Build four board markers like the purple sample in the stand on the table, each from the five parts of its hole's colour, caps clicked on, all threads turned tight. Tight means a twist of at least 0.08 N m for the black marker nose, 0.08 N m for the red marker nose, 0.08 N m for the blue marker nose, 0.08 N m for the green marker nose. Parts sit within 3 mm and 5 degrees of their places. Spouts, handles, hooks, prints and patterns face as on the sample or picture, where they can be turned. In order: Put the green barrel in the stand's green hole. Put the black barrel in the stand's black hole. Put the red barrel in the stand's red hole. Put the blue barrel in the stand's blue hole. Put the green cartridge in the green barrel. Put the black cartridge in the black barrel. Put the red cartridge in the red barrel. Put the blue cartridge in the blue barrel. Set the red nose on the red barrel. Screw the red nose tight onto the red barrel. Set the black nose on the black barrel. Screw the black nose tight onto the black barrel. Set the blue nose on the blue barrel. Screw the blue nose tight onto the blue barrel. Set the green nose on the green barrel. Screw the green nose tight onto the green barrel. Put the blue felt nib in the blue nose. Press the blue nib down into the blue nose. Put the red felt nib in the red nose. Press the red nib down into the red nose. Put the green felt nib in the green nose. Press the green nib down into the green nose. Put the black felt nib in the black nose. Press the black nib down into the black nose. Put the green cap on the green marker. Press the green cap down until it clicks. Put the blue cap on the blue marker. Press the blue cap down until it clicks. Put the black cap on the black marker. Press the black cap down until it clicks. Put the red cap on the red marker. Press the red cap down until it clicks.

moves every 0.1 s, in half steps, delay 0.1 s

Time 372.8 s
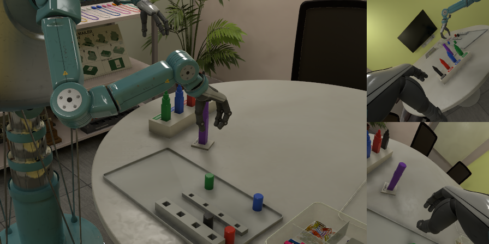C527 R519650532500600500586500551035t515522625i521572626m504572625e431616499 L470628701519597482428526564096t515512623i521394624m504394625e379590704

R499572436498508499500
R500562462498506499500
R500550481
R501540491500502500500
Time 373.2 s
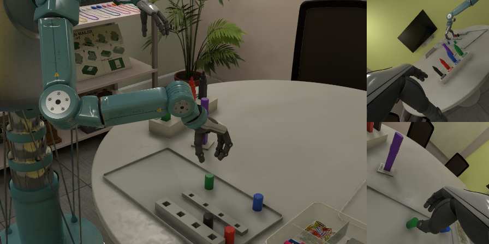C527 R519664520500600500589500546035t515522625i521572626m504572625e428618501 L470628701519597482428526564096t515512623i521394624m504394625e379590704

R500532496
R500518500
R500506500498502499500
R500500500
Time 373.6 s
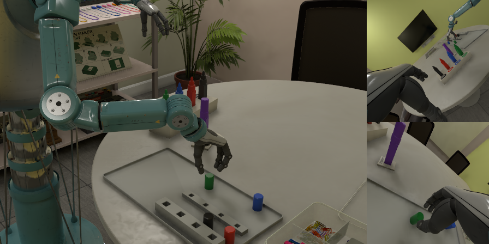C527 R519669519500600500589500546035t515522625i521572626m504572625e428619502 L470628701519597482428526564096t515512623i521394624m504394625e379590704

hold
hold
R500510500
R497520501
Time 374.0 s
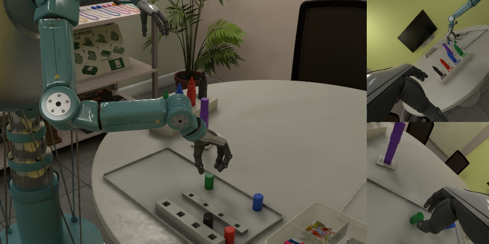C527 R519670519500600500589500545035t515522625i521572626m504572625e428619502 L470628701519597482428526564096t515512623i521394624m504394625e379590704

R497526501
R500526500
R502524501
R502520501
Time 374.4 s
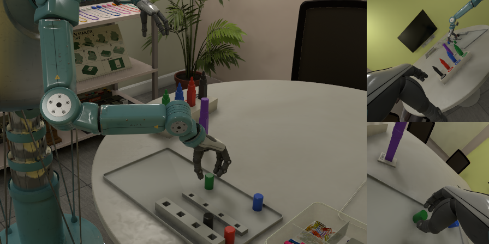C527 R519675519500600500589500545035t515522625i521572626m504572625e428621503 L470628701519597482428526564096t515512623i521394624m504394625e379590704

R500512500
hold
hold
Rt500503500i500496500m500498500
Rt500506500i500494500m500495500
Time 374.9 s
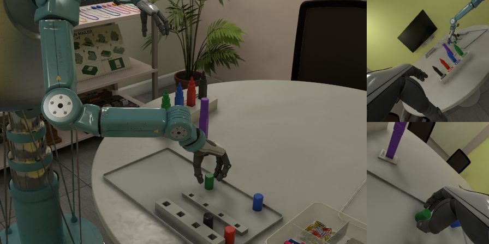C527 R519677519500600500589500545035t515522625i521571626m504572625e428621504 L470628701519597482428526564096t515512623i521394624m504394625e379590704

Ri500494500
Rt500505500i500494500m500495500
Rt500505500i500494500m500495500
Rt500502500i500498500m500495500
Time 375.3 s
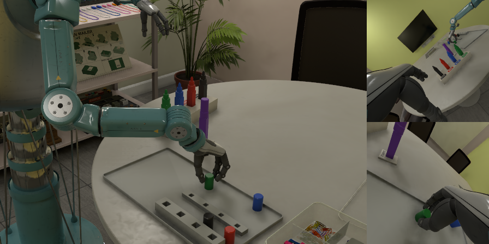C527 R519677519500600500589500545023t515528625i521564626m504566625e428621504 L470628701519597482428526564096t515512623i521394624m504394625e379590704

Rt500500499m500495500
Rt500503499i500497499m501500500
Rt500508498i500494498m500500499
Rt500511498i499492498m500499499
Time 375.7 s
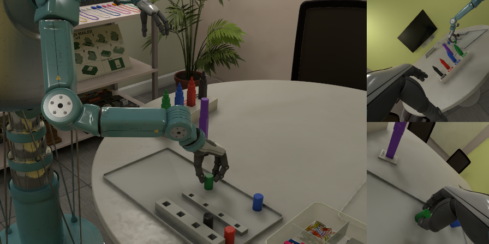C527 R519677519500600500589500545021t515527625i522563626m504563625e428621504 L470628701519597482428526564096t515512623i521394624m504394625e379590704

R500498500t501510498i499493498
R500484500502498501500m500497499
R498466503
R488442516500492500500
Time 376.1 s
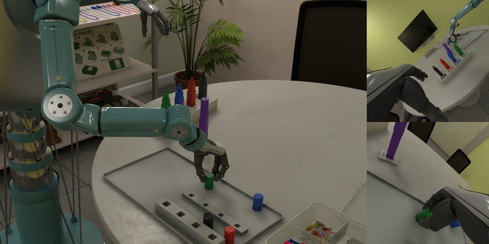C527 R519675519500600500589500546019t515529624i521562626m504563625e428620503 L470628701519597482428526564096t515512623i521394624m504394625e379590704

R475426534500486500500
R458424557500480500500e479490485
R444428576500474500500t501510497i500493498e476494490
R438436591502470501500t501512497i500492498
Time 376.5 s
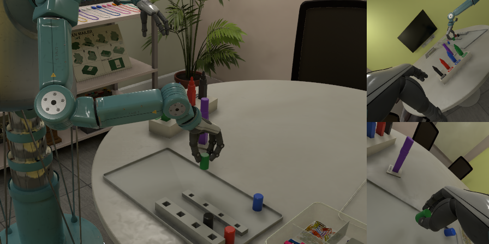C527 R511658530501600500581499558019t515529624i521562626m504563625e423618499 L470628701519597482428526564096t515512623i521394624m504394625e379591704

R436444597502466501500m501497499
R439452603502464501500
R445456609502462501500
R453460615502460501500m500496498
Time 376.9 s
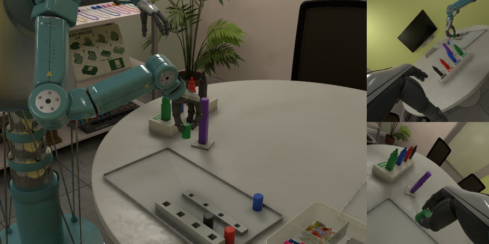C527 R498647552501600500564499577018t515529624i522562626m504563625e424616498 L470628701519597482428526564096t515512623i521394624m504394625e379591704

R460464619502462501500
R468468621503464499500e577508531
R473470624503464499500e588510544
R479472623502468501500e592510556
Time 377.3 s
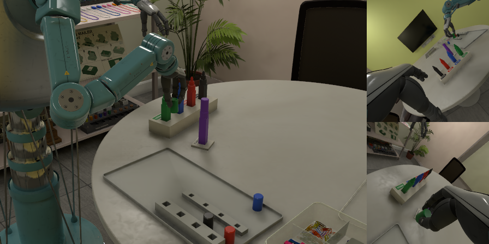C527 R491640574501600501544499590018t515529624i522562626m504563625e440617503 L470628701519597483428526564096t515512623i521394624m504394625e379590704

R480478617502472501500e585510568
R482484602503478499500
R484492584503484499500
R488502558502490501500
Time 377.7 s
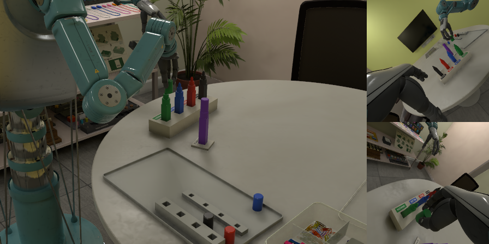C527 R487636597501600501526499597018t515529624i522562626m504563625e454619517 L470628701519597483428526564096t515512623i521394624m504394625e379590704

R491510534502494501500t502510498i499493498m500497499
R495508516t502509498
Rt502508498i499494498
hold
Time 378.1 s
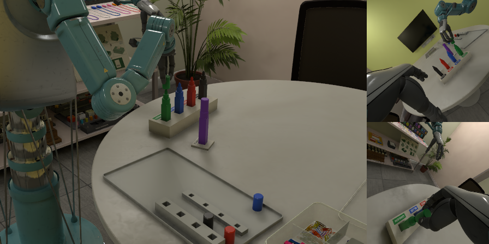C527 R485637604500600502523498597018t516529625i522562626m504563625e456621521 L470628701519597482428526564096t515512623i521394624m504394625e379590704

Rm500498500
hold
hold
R500502500
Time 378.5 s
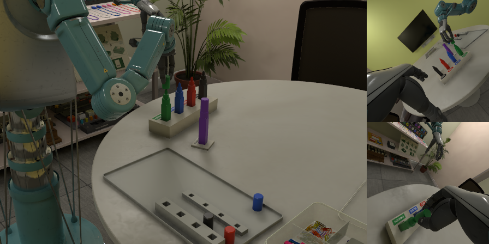C527 R485637604500600502523498597019t516529625i521562626m504563625e455621521 L470628701519597482428526564096t515512623i521394624m504394625e379590704

R501504503500500504500
R501504503
R502506501501500503500
R500508500
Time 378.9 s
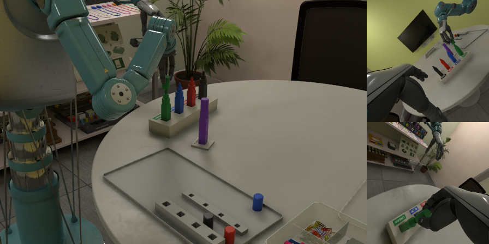C527 R485638605498600502523498597019t516529625i521562626m504563625e456621521 L470628701519597482428526564096t515512623i521394624m504394625e379590704

R500508500
R500510500
R500510500
R500510500
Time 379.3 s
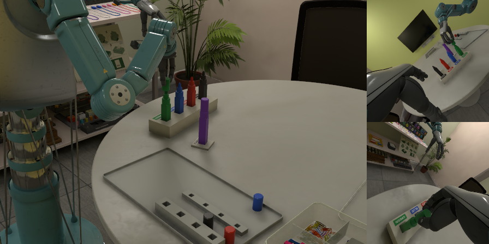C527 R485640605498600502523498597019t516529625i521562626m504563625e455621521 L470628701519597482428526564096t515512623i521394624m504394625e379590704

R500510500
R500510500
R500510500
R500510500
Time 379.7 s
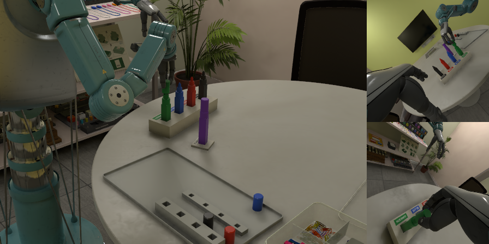C527 R485642605498600502523498597019t516529625i521562626m504563625e454622520 L470628701519597482428526564096t515512623i521394624m504394625e379590704

R501510498t500508498
R500510500
R500510500
R500510500
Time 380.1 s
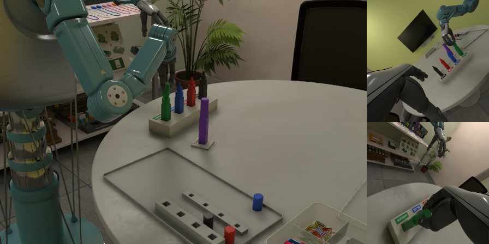C527 R485644605498600502523498597019t515529624i521562626m504563625e453622520 L470628701519597482428526564096t515512623i521394624m504394625e379590704

R500510500
R500510500
R500510500
R500508500
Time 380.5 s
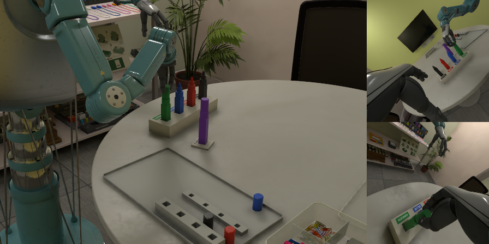C527 R485647604498600502523498597019t515529624i521562626m504563625e452622520 L470628701519597482428526564096t515512623i521394624m504394625e379590704

Rm500497498
R500500500t501510497i499493498
Rt501511498
hold
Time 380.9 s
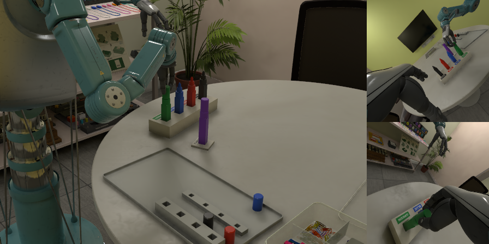C527 R485647604498600502523498597018t515529624i521562626m504563624e452622520 L470628701519597482428526564096t515512623i521394624m504394625e379590704

hold
hold
hold
R500502500t500509497i500494498
Rt500504499i500497499m500499500
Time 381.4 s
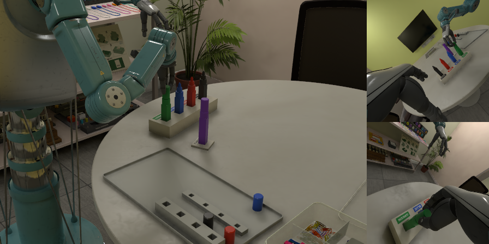C527 R485647604498600502523498597018t515529625i521562626m504563624e452622520 L470628701519597482428526564096t515512623i521394624m504394625e379590704

Rt500499500i500501500m500501500
R500496500t500499500
R500474500497500498500t500498500i500502500m500502500
R502452504496500495500t500498500i500502500m500503500
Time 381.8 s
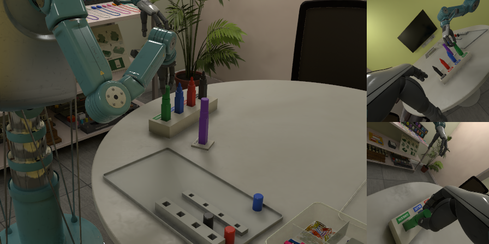C527 R485644604499600501523499597022t515527625i521564626m503564625e453622520 L470628701519597482428526564096t515512623i521394624m504394625e379590704

R510460525t500496500i500505500m500505500
R517484545498500499500t500494500i500508500m500507501
R515502537t500496500i500506500m500504501
R505510515
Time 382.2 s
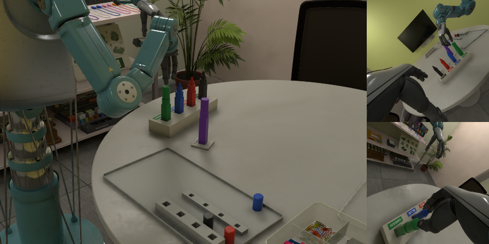C527 R488640611500600500523500597034t515522625i521571626m503571625e459621528 L470628701519597482428526564096t515512623i521394624m504394625e379590704

R500514500m501501500
R499516497
R500516500
R500518500
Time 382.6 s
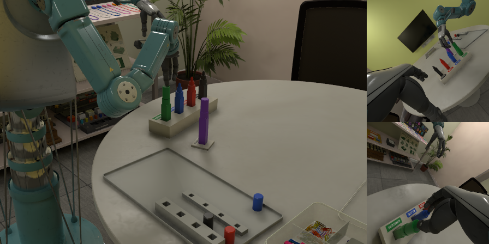C527 R488642611500600500523500597035t515522625i521572626m504572625e458622527 L470628701519597482428526564096t515512623i521394624m504394625e379590704

R501522498
R501526498
Rt500501500
hold
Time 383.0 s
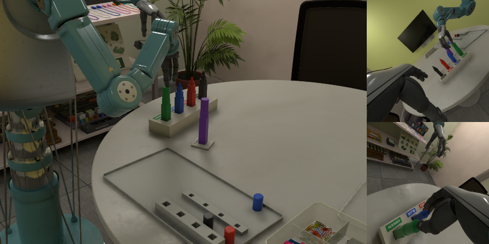C527 R488642611500600499523501597036t515521624i521572626m504572625e458622528 L470628701520596482428526564096t515512623i521394624m504394625e379590704

hold
R502500492
R506478483502504501500
R519470458503512499500
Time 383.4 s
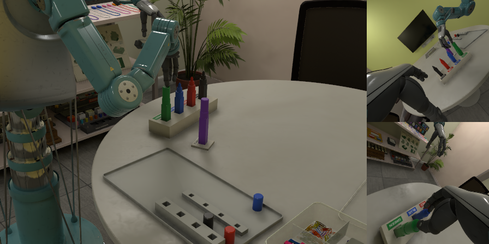C527 R489640610500600499524501597035t515522624i521572626m504572625e459621527 L470628701519597482428526564096t515512623i521394624m504394625e379591704

R529476426503518499500e482486445
R537488401503524499500e467484428
R543496388500532500500e455482423
R545500384498538499500e447484430
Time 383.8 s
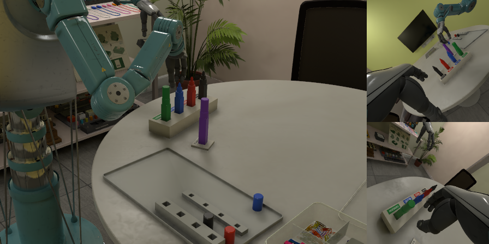C527 R496637590500600500541500591035t515522624i521572626m504572625e453618513 L470628701519597482428526564096t515512623i521394624m504394625e379590704

R544504382498540499500e442488441
R544508382500542500500e441494455
R546510383500546500500e444500468
R550514383498548499500e453502481
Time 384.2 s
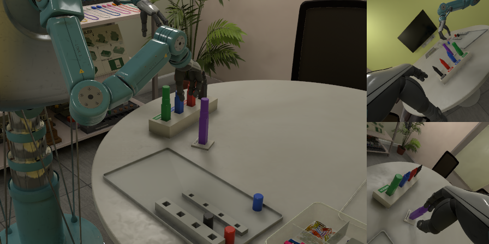C527 R506638565500600501567500575035t515522624i521572626m504572625e440616502 L470628701519597482428526564096t515512623i521394624m504394625e379590704

R554516385498550499500e464504490
R559518388497550501500e478504498
R562520390499550502500
R566524392500550500500
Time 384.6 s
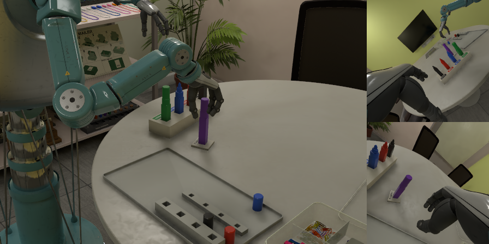C527 R518641541500600500589500546035t515522624i521572626m504572625e435616501 L470628701519597482428526564096t515512623i521394624m504394625e379590704

R568528396498550499500
R570530400498548499500
R574534402498546499500
R575542405498544499500
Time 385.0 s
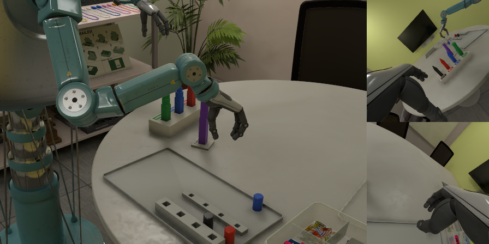C527 R532648519500600500599500513035t515522624i521572626m504572625e440616503 L470628701519597482428526564096t515512623i521394624m504394625e379590704

R574548409498540499500
R566556419498536499500
R557560429498530499500
R542560451498522499500
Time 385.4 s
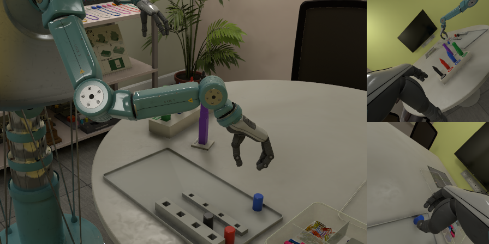C527 R547660499500600500599500484035t515522624i521572626m504572625e450614507 L470628701519597482428526564096t515512623i521394624m504394625e379590704

R527554472498516499500
R515546488498510499500
R508534495500506500500
R503520499
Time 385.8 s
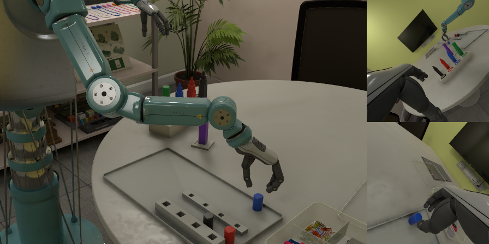C527 R550668496499600500598500478035t515522624i521572626m504572625e455614510 L470628701519597482428526564096t515512623i521394624m504394625e379590704

hold
hold
hold
hold
R499510502
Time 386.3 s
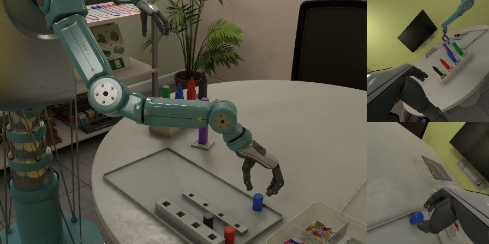C527 R550669496500600500597500478035t515522624i521572626m504572625e455614510 L470628701519597482428526564096t515512623i521394624m504394625e379590704

R498520503
R499526502
R502528501
R500526500
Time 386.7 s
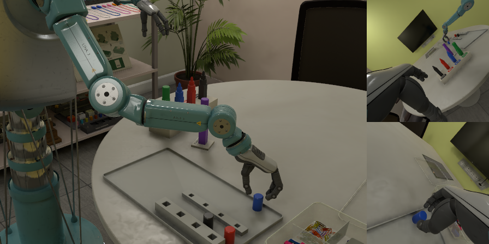C527 R550674496499600500597501478035t515522624i521572626m504572625e456615512 L470628701519597482428526564096t515512623i521394624m504394625e379590704

R500520500
R500512500499500497500
R500504500
R500500500500500500500
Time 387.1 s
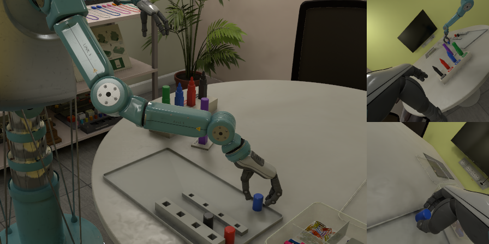C527 R550677496501600500597499478035t515522624i521572626m504572625e456616513 L470628701519597482428526564096t515512623i521394624m504394625e379590704

hold
hold
Rt500503500i500495500m500497500
Rt500505500i500493500m500495500
Rt500505500i500493500m500495500
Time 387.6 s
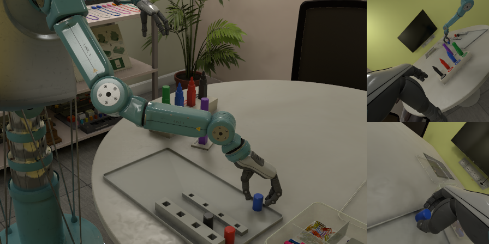C527 R550677496500600500597500478031t515524624i521569626m504570625e456616513 L470628701519597482428526564096t515512623i521394624m504394625e379590704

Rt500505500i500493500m500495500
Rt500504500i500493500m500495500
Rt500502500m500495500
Rt500499500i500499499m500495500
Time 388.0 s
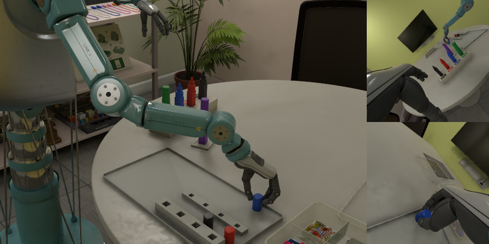C527 R550677496500600500597500478021t515527625i521562626m504564626e456615513 L470628701519597482428526564096t515512623i521394624m504394625e379590704

Rt500502500i500497499m500499500
Rt500507498i499494498
Rt501512497i499492498m500499499
R500498500t501510497
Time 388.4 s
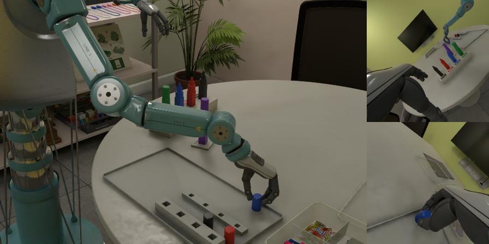C527 R550677496500600500597500478019t515527625i521560626m504563626e456615513 L470628701519597482428526564096t515512623i521394624m504394625e379590704

R500482500t501509498m500497498
R499460502
R495434511500496500500
R489412526500492500500
